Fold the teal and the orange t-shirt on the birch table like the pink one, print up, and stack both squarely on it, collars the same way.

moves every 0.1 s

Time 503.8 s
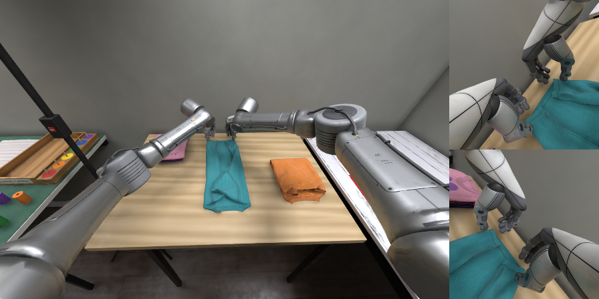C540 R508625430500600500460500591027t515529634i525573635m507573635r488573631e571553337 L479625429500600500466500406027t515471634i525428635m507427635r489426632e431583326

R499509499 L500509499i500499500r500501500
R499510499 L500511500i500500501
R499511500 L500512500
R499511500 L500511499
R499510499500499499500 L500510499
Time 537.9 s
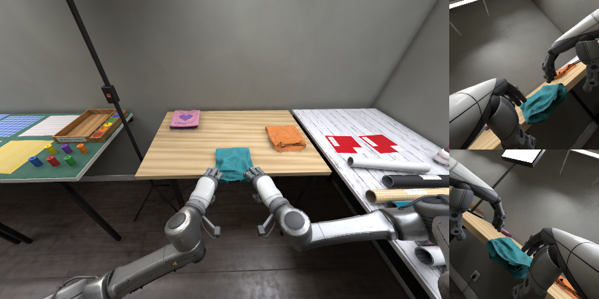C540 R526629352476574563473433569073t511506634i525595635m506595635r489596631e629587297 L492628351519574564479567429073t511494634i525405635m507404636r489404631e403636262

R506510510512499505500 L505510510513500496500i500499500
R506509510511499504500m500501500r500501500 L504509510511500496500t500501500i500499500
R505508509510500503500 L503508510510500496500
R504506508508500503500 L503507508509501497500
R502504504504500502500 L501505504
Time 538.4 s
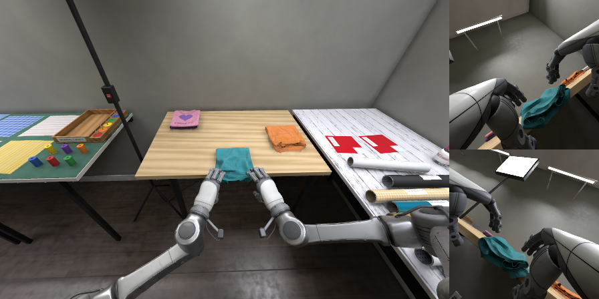C540 R529633359470558576479418554075t511506634i525596635m506597635r489597631e629593293 L495633357523558578483582445075t511494634i525404636m507404636r489403631e408640255

hold
L499499500
hold
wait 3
L499499500
hold
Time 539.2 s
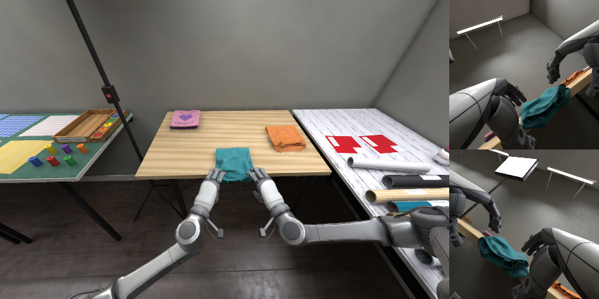C540 R529633359470558576479418554075t511506634i525596635m506597635r489597631e629594293 L495633358524558578483582445075t511494634i525404636m507404636r489403631e408640255

hold
hold
R500499502t500498500i500501500m500501500r500501500 L499499502t500501500i500499500m500499500r500499500
R500500505t500497500i500503500m500502500r500502500 L498499504t500502500i500498500m500498500r500498500
R501500506 L498500506i500498500m500498500r500498500
R501500506t500498500i500502500m500502500r500502500 L498501506t500502500i500498500m500498500r500498500
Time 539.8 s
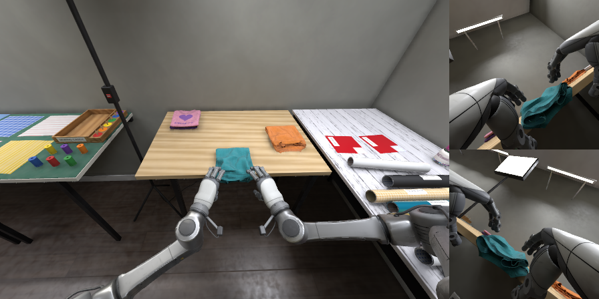C540 R529634361470558576479418554079t511504634i525599635m506598635r488599631e629593294 L494634360524558578483582445078t511496634i525402636m507402636r489402631e408640256

R501500507m500502500r500502500 L498500506t500502500i500498500m500498500r500498500
R501500508t500498500i500502500m500503500r500503500e498497505 L497500507t500502500i500498500m500498500r500498500
R501500509t500498500e497497506 L497501509t500503500i500498500m500497500r500498500
R501501510t500498500i500503500m500502500r500502500e497498505 L497501510i500498500r500498500
R500501511t500497500m500502500r500502500e497499505 L498501511t500503500i500497500m500497500r500497500
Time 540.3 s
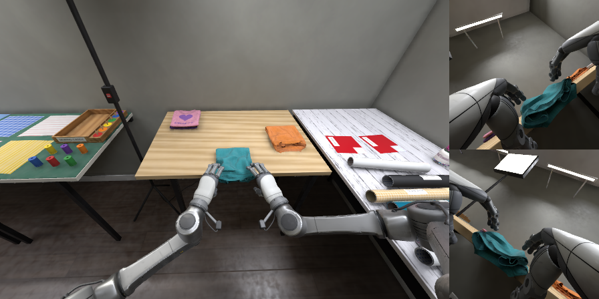C540 R530634366470558576479418554085t510501634i525601636m507601635r488602631e628592296 L493634364524558578483582445084t510499634i525399636m507399636r489399631e408639259

R500501511i500502500m500502500r500502500e496499506 L498501511
R500502512 L499502513r500498500
R499502514 L499502515
R499502516 L499502515
R499503515 L499503514e503496511
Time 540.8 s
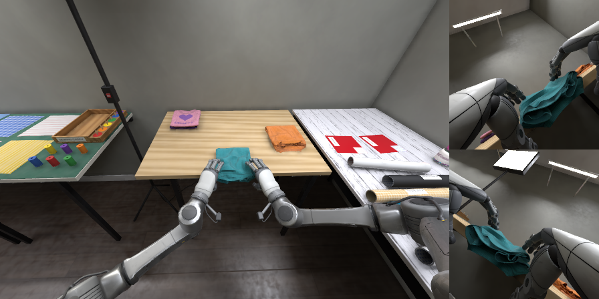C540 R530636375470558576479418554089t510498634i525603636m507603635r488604631e626592298 L493636373524558578483582445088t510501634i525397636m507397636r489396631e410638264

R499503510 L499503510e502497509
R499503505 L499503505e502499505
R499504502 L499504502e502500502
R499504500 L499504501e501500501
R500504500 L499505500e501500501
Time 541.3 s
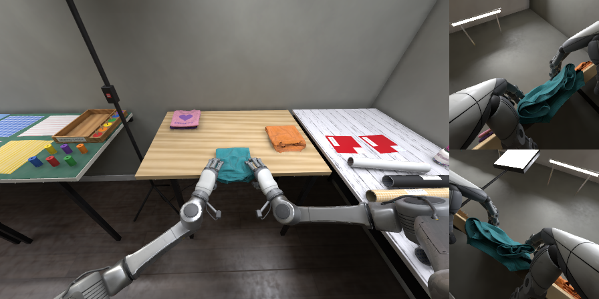C540 R529639377470558576479418554089t510498634i525603636m507603635r488604631e624593300 L492638376524558578483582445088t510501634i525397636m507397636r489396631e411638266

R500504500 L500504500
R500504499 L500503500
R500503499 L499503499
R499503500 L499504499
R499503500 L499504500
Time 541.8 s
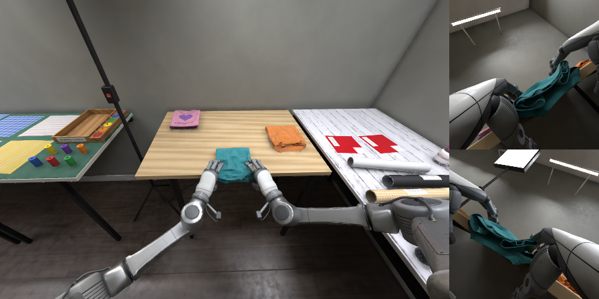C540 R529641378470558576479418554089t510498634i525603635m507603635r488604631e623594300 L492641376524558578483582445089t510501634i525396636m507397636r489396631e411638265

hold
Ri499500500
L500499499
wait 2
R500501499 L500501499i499501500
R500502499 L500502499
R499503499 L499502499
